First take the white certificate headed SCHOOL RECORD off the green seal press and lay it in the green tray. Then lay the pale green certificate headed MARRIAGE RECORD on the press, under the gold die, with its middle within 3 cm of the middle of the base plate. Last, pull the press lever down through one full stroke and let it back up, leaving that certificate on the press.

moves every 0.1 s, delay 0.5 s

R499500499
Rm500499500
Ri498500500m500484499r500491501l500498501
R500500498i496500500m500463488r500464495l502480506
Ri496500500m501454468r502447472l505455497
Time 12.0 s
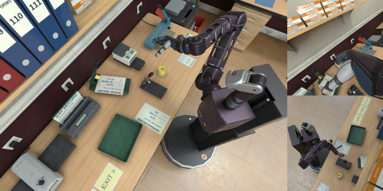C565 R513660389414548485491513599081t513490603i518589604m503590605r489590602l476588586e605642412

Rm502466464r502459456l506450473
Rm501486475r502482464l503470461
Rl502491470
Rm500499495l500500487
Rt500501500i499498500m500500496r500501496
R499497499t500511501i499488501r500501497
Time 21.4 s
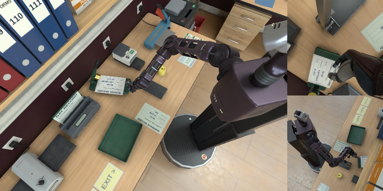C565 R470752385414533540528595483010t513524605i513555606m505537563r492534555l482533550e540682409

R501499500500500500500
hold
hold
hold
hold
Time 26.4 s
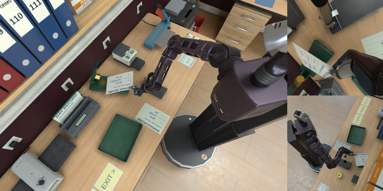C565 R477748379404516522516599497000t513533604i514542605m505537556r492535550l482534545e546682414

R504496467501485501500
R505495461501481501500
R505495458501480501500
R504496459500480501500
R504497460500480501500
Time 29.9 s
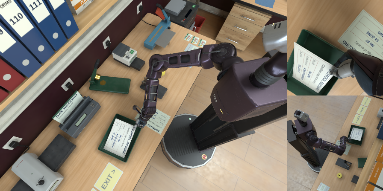C565 R483765315444550434519585548000t513532605i514544606m505537556r492535550l482534545e517679377

Rm500500502r500500502l500500501
R503496503m500500502l500500501
R506490511m500501501l500500501
R509481519m500501501r500499501
R511471525501500500500
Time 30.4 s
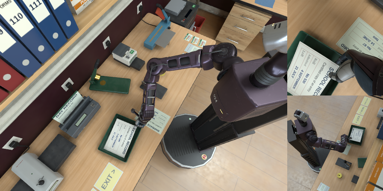C565 R484767316446559440523579557007t513525604i513553605m505536560r492535553l482533548e516678374

R510473529506499501500t500502500i500496499
R508486532512498502500t500505499i500494498m500500498r500500498l501500498
R506499533517498502500t500501500i500498500m500500501r500501500l501500500
R503507533519498502500t500499501i500503501m500500501r500500501l500500501
R503511533520498501500t500501500i500501500m500500501r500500501l500500501
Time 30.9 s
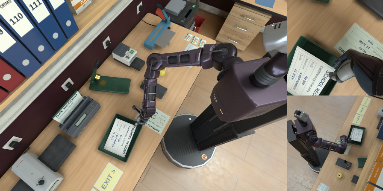C565 R486760322446559440523579557007t513525604i513554605m505537562r492534555l482533550e516673383

R503512533520497502500t500499500i500502500
R504515529518498502500t500499500
R504522524515498502500
R503527516510499501500
R501526507
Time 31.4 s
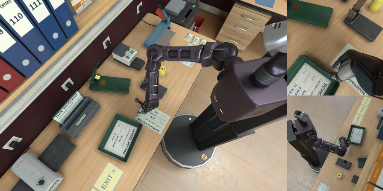C565 R489760340446572456519562577005t513527604i513551605m505537562r492534555l482533550e516670387

R501520502502500500500
hold
R501502499
hold
hold
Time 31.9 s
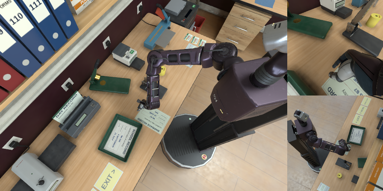C565 R490771351446578470515544588006t512526604i513552605m505537562r492534555l482533550e517676382

R500505499
R500510499500501500500
R500512500
R501509500
R501506500
hold
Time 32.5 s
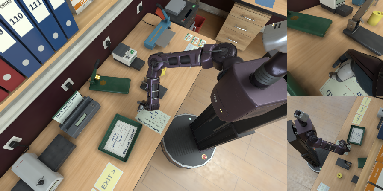C565 R490774351446579470515544589006t512526604i513552605m505537562r492534555l482533550e518678381

Ri498503501
Ri498504502
Ri498505502
Ri498507502
hold
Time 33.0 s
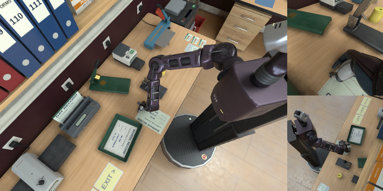C565 R490778351445579471516544589004t512526604i514548604m505537562r492534555l482533550e519681379

R503501496i498508502
R508501493i498509502
R515502489i498510502
R520502486
R524502485i498511502
R524502485
R524502485i497511502
R522502486
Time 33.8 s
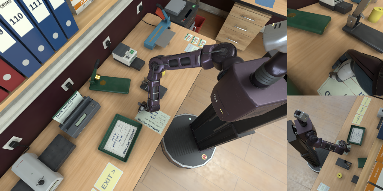C565 R492777349445578471516544589004t512526604i513549605m505537562r492534555l482533550e519681379

R517502489i497512502
hold
hold
R503503498i497512501
hold
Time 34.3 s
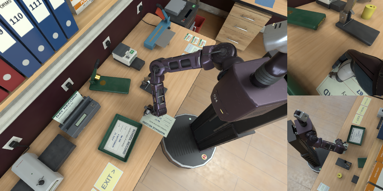C565 R502777343445578471516544589005t512526604i513551605m505537562r492534555l482533550e520684376

R500498499500500500500
R501491499499501500500i497512502
R502484499496502500500i497511501
R505485497491505502500i498504500
R507488494486507505500i501493499
R510492492484509506500i501491499
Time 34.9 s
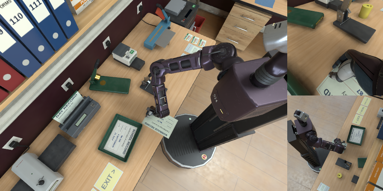C565 R504777342445578471516544589006t512526604i513553605m505537562r492534555l482533550e520685375

R511493492483510507500t500499500
R511494492482510507500
R510495492482510507500
R510495491483510506500
R511495491483510506500
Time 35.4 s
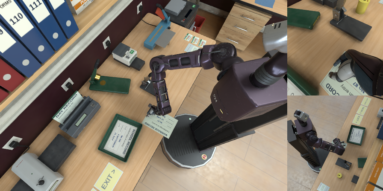C565 R506770340438570464521558579008t512526604i512557606m505536562r492534555l482533550e521682382

R511495491483510507500
R512496490483510507500t500499500
R514497488484511506500
R516497485485513506500
R519498482486514506500
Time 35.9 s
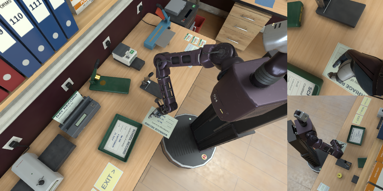C565 R511767336425551458525581553008t512525604i513554606m505536562r492534555l482533550e527686389

R522499480488515506500
R524500477490516505500e529530484
R526501473493516504500e553540487
R529503470495517503500e584547486
R533504471496519502500e601544475
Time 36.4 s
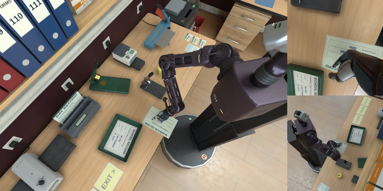C565 R517765330412532464524594525009t512524604i513554606m505536562r492534555l482533550e535694390

R535505472497520502500e597531461
R535505470498520502500e582518451
R534505468498520502500e567508444
R534505467497520502500e555500442
R528508472497517501500e536496451
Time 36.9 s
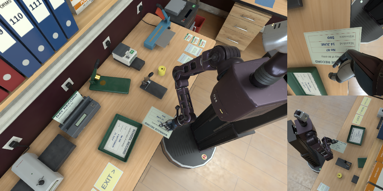C565 R530765318403523488523597505009t512524604i513554606m505537562r492534555l482533550e565713381

R520512480498511500500e515496466
R509511490499505500500
hold
hold
hold
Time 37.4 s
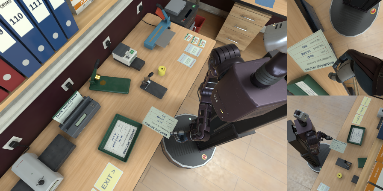C565 R546768304404520520520598493009t512524604i513554606m505537562r492534555l482533550e596717356

hold
hold
R498501499
R498502500
hold
hold
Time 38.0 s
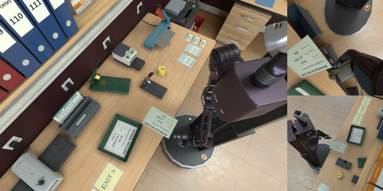C565 R549771302405521524519598492009t512524604i513554606m505537562r492534555l482533550e597717351

hold
R499507499500501500500e493501497
R498515500e486502495
R495522501501501500500e481502494
R492524504501501500500e481502494
R487517506e488501498
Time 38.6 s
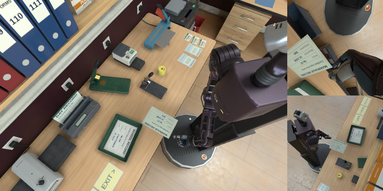C565 R549771302405521524519598492009t512524604i513554606m505537562r492534555l482533550e596717351

R484508508
R484502509
R487500508
R492500505
hold
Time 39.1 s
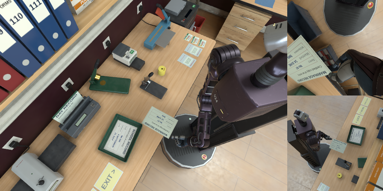C565 R545780304405520526518598492009t512524604i513554606m505537562r492534555l482533550e589718349

hold
Rt501505500i501494500
hold
Rt500505500i501494500
Rt500504500i501494500
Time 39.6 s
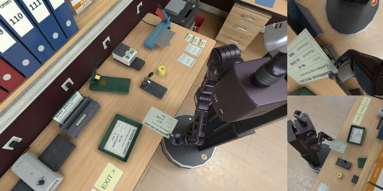C565 R540781307406520526519598492009t512524604i513554606m505537562r492534555l482533550e587718352

Rt500504500i501494499
Rt500504500
Rt500504500i500497499
Rt500501500i500499500
Rt501505498i501494498m500500499r500500499l500500499
Rt500505498m500500497r500500497l500500498
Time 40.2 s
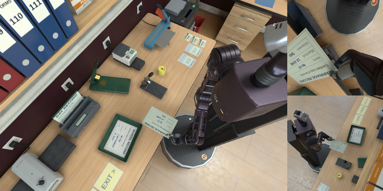C565 R540781307406520526519598492000t513531604i514546606m505537562r492534555l482533550e587718352

Rt500506498i501493498
Rm500500497r500500498l501500498
Rm500500497r500500498l501500498
Rr500500498
hold
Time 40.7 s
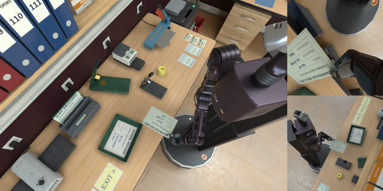C565 R540781307406520526519598492000t513533604i514543605m505537562r492534555l482533549e587718352

hold
R499489501e507500505
R496477502499500500500e514500510
R491463505498500502500m500501499r500501499l500501499e523499514
R486455508497500504500e529497513
R484449510496500505500e534494510
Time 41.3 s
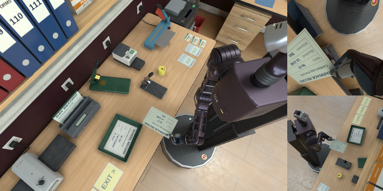C565 R540781307406520526519598492000t513533604i514542605m505537557r492534551l483533546e587718352

R483448511496500506500e528494508
R485457509496500506500e516496507
R489469507498500505500e505499507
R494483504499501503500
hold
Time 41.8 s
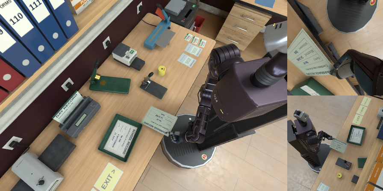C565 R536765309405519525517598489000t513533605i514542605m505537556r492534550l482534545e598717357

hold
hold
hold
hold
R491499506501498500500e501499504
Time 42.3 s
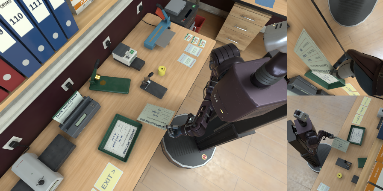C565 R531749313404514525510598483000t513533605i514542605m505538556r492534550l482534545e602716360

R482499515501496499500e501499509
R471499527502493499500e492501521
R463499534503492499500
R457498539503491499500
R457497540503491498500
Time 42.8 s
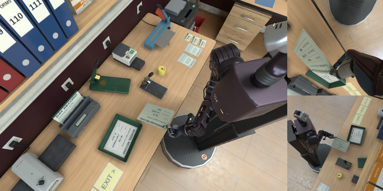C565 R531749313404514525510598484000t513532605i514542605m505538556r492534550l482534545e602716360

R457497540503490498500
R458497539503490498500
R458498538503491499500
R458498539503491499500
R457498540503491498500
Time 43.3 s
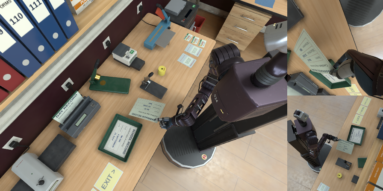C565 R514748328402515513513598489000t513532605i514542605m505538556r492534550l482534545e592716375

R458498539503491498500
R459499540503492498500
R461501541502493499500
R463503541502495499500
R464505542501497499500
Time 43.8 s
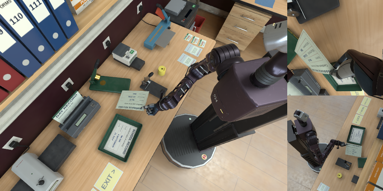C565 R493747347401517498517598496000t513532605i514542605m505538556r492534550l482534545e575709395

R466507541
R468509541
R472510535
R475510528500500498500
R480513518500500495500
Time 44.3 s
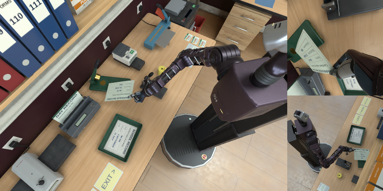C565 R473748367403519487519598502000t513532605i514542605m505538556r492534550l482534545e561697408

R484515512500500492500
R492517506499500488500t501507498i500496499
R499517502498500485500t501505499i500497499
R504517499498500484500t501502500i500499500
R504517498498500485500t500499500i500501500
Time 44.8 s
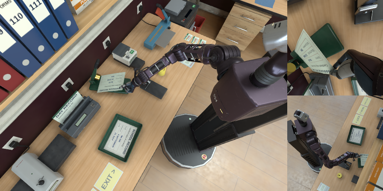C565 R458753384403521487521598502000t513532605i514542605m505538556r492534550l482534545e550691408

R504517498499500485500t501497500i500503501
R504515498499500487500t501495499i500505500
R503509498499499491500t500491500i498516501m500499503r500500502l500500501
Rt500492499i498514498m500499504r500499503l500500502
R501500499500500499500t500498500i499507498m500500504l500500503
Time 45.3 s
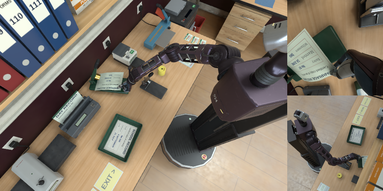C565 R456762387410541486541591500000t512532605i514542605m505538556r492534550l482534545e540689403

Rt500502500i500500499m500499503r500499502
Rm500500502r500500502
Ri500499501m500500502l500500501
hold
R501498499r499500501
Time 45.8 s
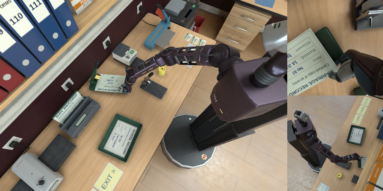C565 R457768387417554484555584498010t513523604i513554605m505537559r492534552l482534547e537689399

Rl500499501
hold
hold
R509497498
R516493497
R520483497
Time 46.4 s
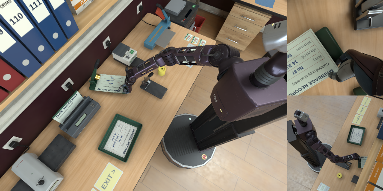C565 R457768386417554485555584498007t513525605i513553606m505536562r492533555l482534549e537689399

R519474497
R515466498
R512463498
R507468498
R505478498
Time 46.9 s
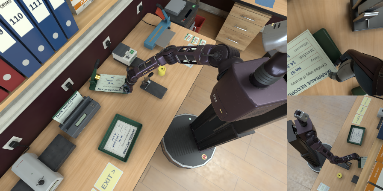C565 R461766386417554485555584498007t513525605i513553606m505536562r491533555l482533550e540688405

R502489498
R501495499
hold
hold
hold
